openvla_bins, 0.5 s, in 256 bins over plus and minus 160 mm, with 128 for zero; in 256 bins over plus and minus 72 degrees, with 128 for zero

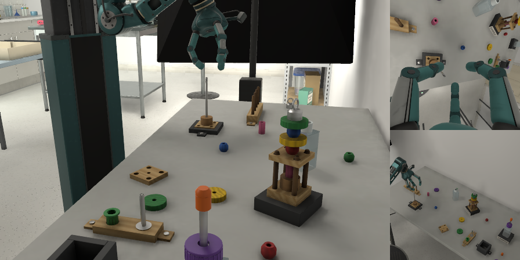R 51 -185 1066, 10 97 -20, -59 -11 -80, 52, tips 0 -34 152, 29 17 152, -30 17 153. Base. Camera 372, -1 -94 -33

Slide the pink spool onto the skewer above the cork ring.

176 160 127 153 155 133 89 128 128 128 128 128 128 128 128 128 128 128 128
